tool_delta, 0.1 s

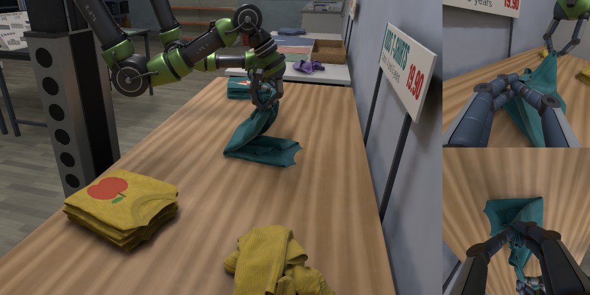R 124 313 906, -5 99 14, -94 -9 33, 0, tips 0 -11 146, 12 6 147, -12 5 148. L 183 331 1085, 33 25 -91, -93 -5 -36, 0, tips 0 -1 142, 12 -5 148, -12 1 144. Base. Camera 504, 0 45 89, 100 0 0

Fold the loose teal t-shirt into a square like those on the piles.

R502480514497499501500t500535477i500473484m500470482 L490487515497494484500t500476482i500529482m500519488 B500500500
